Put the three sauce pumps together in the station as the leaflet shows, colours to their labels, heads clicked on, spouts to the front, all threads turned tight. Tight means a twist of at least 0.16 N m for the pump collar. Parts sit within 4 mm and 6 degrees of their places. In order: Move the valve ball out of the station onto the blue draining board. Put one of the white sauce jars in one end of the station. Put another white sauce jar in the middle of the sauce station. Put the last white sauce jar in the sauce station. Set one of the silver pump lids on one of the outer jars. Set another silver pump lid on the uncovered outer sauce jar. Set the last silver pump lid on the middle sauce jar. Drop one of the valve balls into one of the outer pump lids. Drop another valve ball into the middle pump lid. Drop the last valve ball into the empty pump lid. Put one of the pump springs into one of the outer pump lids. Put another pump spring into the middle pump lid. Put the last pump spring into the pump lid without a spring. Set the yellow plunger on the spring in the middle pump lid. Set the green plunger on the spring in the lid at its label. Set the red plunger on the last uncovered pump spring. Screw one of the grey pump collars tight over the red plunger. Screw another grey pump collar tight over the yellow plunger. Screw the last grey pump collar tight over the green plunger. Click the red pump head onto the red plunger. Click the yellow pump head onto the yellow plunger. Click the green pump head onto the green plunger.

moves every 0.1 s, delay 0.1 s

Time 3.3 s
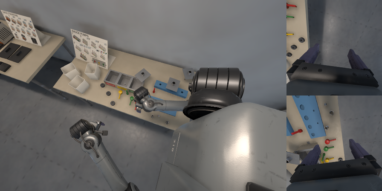C567 R496698318500600500465500406094e579646299 L428686270500600500466500406094e483646200 E429567

hold
E503493
E511475
E522447
E535417
E547390
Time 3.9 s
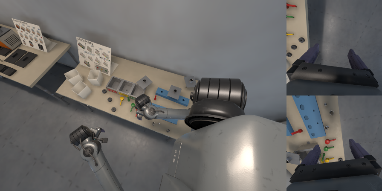C559 R501699316500600500460500408094e582648292 L430687272500600500460500408094e481647199 E433560

E557367
E564350
E568340
E568338
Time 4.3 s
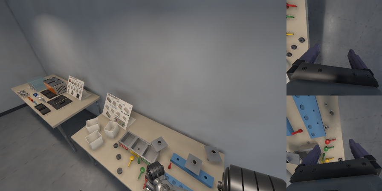C526 R519707306500600500438500421094e592656262 L440695281500600500438500421094e471655197 E447526

E566344
E560358
E551379
E540406
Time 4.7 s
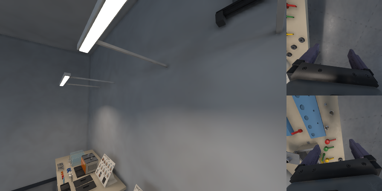C487 R539720296500600500419500441094e597668234 L456707294500600500419500441094e462668205 E463488

E527437
hold
hold
hold
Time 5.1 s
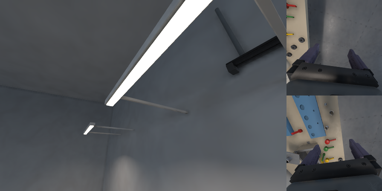C472 R546725293500600500413500451094e596673225 L463712301500600500413500451094e460672211 E470472

hold
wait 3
E502505
E510521
E523547
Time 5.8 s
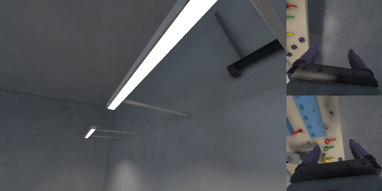C472 R546725292500600500413500452094e596673224 L464712301500600500413500452094e460672212 E470472

E539576
E553605
E565630
E574648
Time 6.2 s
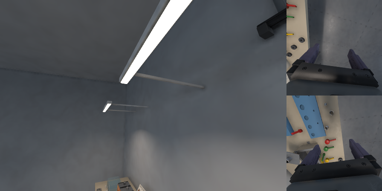C491 R556718281500600500405500468094e593667205 L476706304500600500405500468094e456666217 E480492

E580660
E582663
E580659
E574647
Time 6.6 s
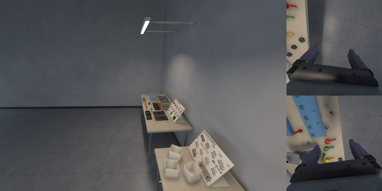C531 R569706260500600500400500502094e578654176 L502693309500600500400500502094e454653234 E500532

E565628
E552603
E537573
hold
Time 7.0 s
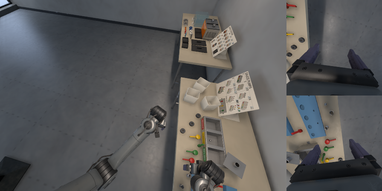C563 R574699247500600500404500529094e560647164 L523686313500600500404500529094e456646254 E516563

hold
hold
hold
hold
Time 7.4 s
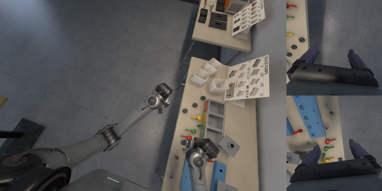C568 R574698245500600500406500534094e556646163 L526685313500600500406500534094e456645257 E519569

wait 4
Le497499505
hold
Le498498508
hold
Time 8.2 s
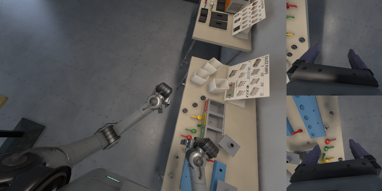C568 R574698245500600500406500534094e556646163 L526686313500600500406500534094e456645260 E519569

Le499498508
hold
hold
hold
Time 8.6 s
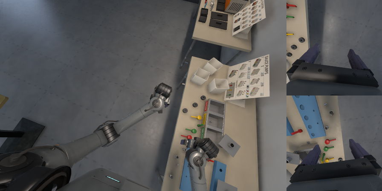C568 R574698245500600500406500534094e556646163 L526685313500600500406500534094e455644262 E519569

B500500499
B501500494
B503501487
B506502479
B508503471
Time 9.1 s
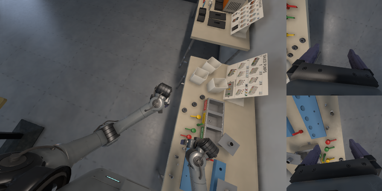C568 R574698245500600500406500534094e555646162 L526685313500600500406500534094e456644263 E519569

B509503463
B511503456
B513503450
B514504445
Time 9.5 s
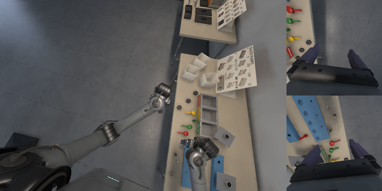C568 R574698245500600500406500534094e555646162 L526686313500600500406500534094e457644263 E519569

B516504439
B517504434
B518505429
B519505426
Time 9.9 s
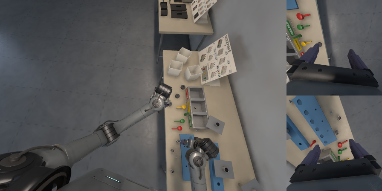C568 R574698245500600500406500534094e554646162 L526685313500600500406500534094e457644264 E519569

B520505423
B520505421
B520505419
B521505419
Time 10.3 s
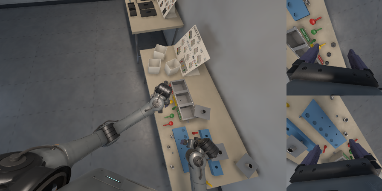C568 R574698245500600500406500534094e554646161 L526685313500600500406500534094e457644264 E519569

B521505419
B521505419
B520505421
B519505423
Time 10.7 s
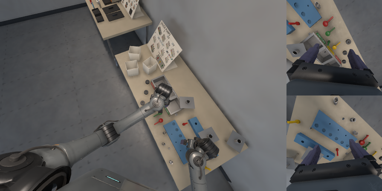C568 R574698245500600500406500534094e554646162 L526685313500600500406500534094e457644264 E519569

B519505426
B518505430
B517505435
B515504440
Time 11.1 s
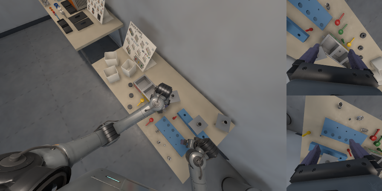C568 R574698245500600500406500534094e554646162 L526685313500600500406500534094e457644263 E519569

B514504445
B512503451
B511503458
B509503465
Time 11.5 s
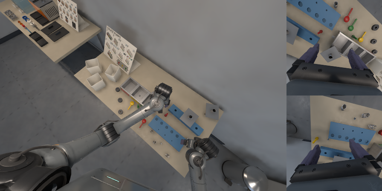C568 R574698245500600500406500534094e555646162 L526685313500600500406500534094e456644263 E519569

B507502472
B505501480
B503501488
hold
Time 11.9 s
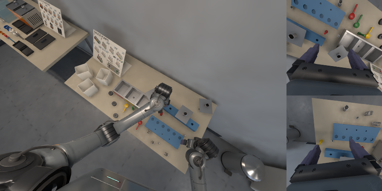C568 R574698245500600500406500534094e555646162 L526685313500600500406500534094e455644262 E519569

hold
hold
hold
hold
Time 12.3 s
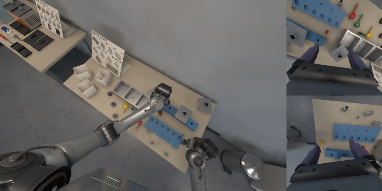C568 R574698245500600500406500534094e556646163 L526685313500600500406500534094e455644262 E519569

hold
L501499502501501500500
L503497507504504500500
L507493514509507499500
L511489521513511499500
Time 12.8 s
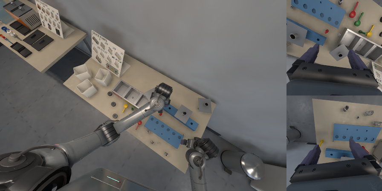C568 R574698245500600500406500534094e556646163 L527684315500600504407499538094e455644263 E519569

L515484527517515499500
L520479531521519499500
L524474533525523500500
L528469533528527501500
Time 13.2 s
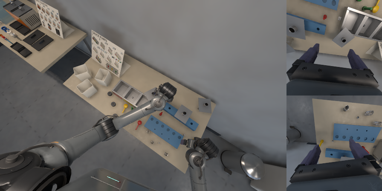C568 R574698245500600500406500534094e556646163 L535677327506595532420486558094e452641272 E519569

L533465531531530502500e490486529
L536463525533533503500
L538463517534536505500
L538466509535539508500
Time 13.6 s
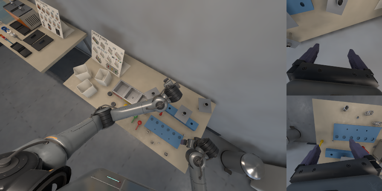C568 R574698245500600500406500534094e556646163 L550661339527571565454451574094e448633287 E519569

L536472500535541510500
L531481490534542512500
L524492482533542514500
L516502479528542515500e480465530
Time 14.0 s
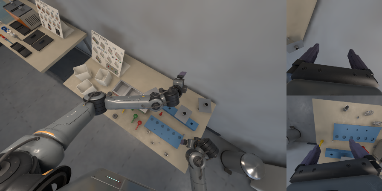C568 R574698245500600500406500534094e556646163 L565650338561542567506413549094e440621301 E519569

L507508483519538516500e483457531
L495512491511532518500e486454528
L482517497505527521500e488453524
L467521503501523524500e488452521
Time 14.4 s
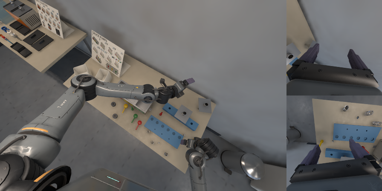C568 R574698245500600500406500534094e556646163 L566655331580546539546412510094e434602313 E519569

L452521509498519526500e487452517
L440518514496513528500e486453513
L432512518494508528500e489452510
L427506519493504527500e487456506
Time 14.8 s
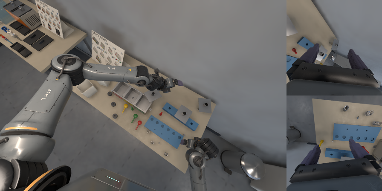C568 R574698245500600500406500534094e556646163 L543663336563575519577436496094e428581319 E519569

Re500500500 L424498519492500526500e488460503
L424493517492497524500e488462502
L428487515492495522500e490467499
L434483511493493520500e491470498
